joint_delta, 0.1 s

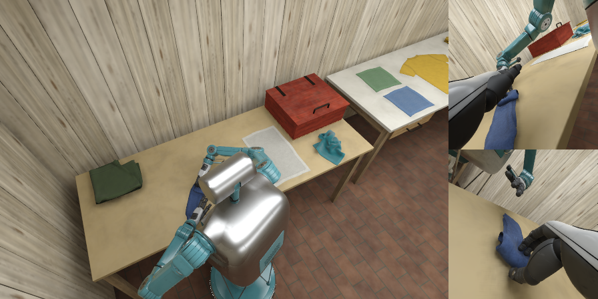R joints 48 37 -55 71 115 -71 -91, 453 -142 826, -6 37 -93, -15 91 38, 37, tips 15 21 124, 21 73 125, 4 73 125. L joints 30 47 -74 127 27 -24 24, 283 1 849, -1 -48 -88, -49 77 -41, 29, tips 56 -104 74, 27 -144 96, 4 -153 102. Torso joints 319. Base. Camera -281 397 2299, 43 -44 -78, -75 -66 -4

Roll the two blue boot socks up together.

R500501500501500501501496t500503500i500498500m500497500 L500500500500500500500499t499500500i500500500m500500500 B500500500
